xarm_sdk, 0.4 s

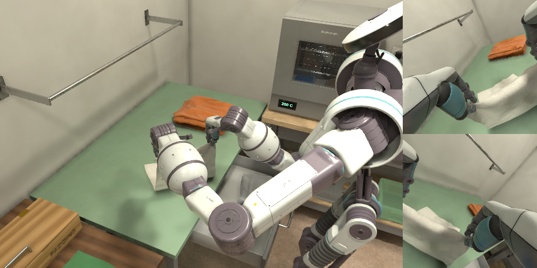R 575 29 1041, 13 -12 -98, 73 -66 18, 0, tips 22 47 154, 30 66 156, 6 63 154. L 736 204 1036, 12 -12 -99, -73 67 -17, 0, tips 23 -45 153, 35 -63 155, 7 -60 153. Base. Camera 107 1175 1938, 34 -75 -57, -91 -42 1
right.set_servo_cartesian([575.3, 28.9, 1040.5, 169.8, -0.2, 47.9])
right.set_gripper_position(0)
right.move_thumb(21.8, 46.7, 153.8)
right.move_index(29.5, 66.2, 155.6)
right.move_middle(6.1, 62.8, 153.8)
left.set_servo_cartesian([736.0, 203.7, 1036.1, -170.3, -0.1, -132.6])
left.set_gripper_position(0)
left.move_thumb(23.4, -45.3, 153.1)
left.move_index(34.5, -62.7, 155.1)
left.move_middle(6.9, -60.1, 153.2)
base.move(0.0, 0.0, 0.0)

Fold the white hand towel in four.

right.set_servo_cartesian([558.0, 44.8, 1020.6, 170.0, -0.2, 47.9])
right.move_thumb(24.6, 78.0, 140.3)
right.move_index(29.1, 45.2, 145.6)
right.move_middle(6.7, 54.4, 149.4)
left.set_servo_cartesian([718.3, 220.1, 1014.8, -170.3, -0.2, -132.7])
left.move_thumb(24.9, -73.4, 141.3)
left.move_index(28.2, -43.4, 146.2)
left.move_middle(6.6, -53.8, 150.0)
base.move(0.0, 0.2, 0.0)
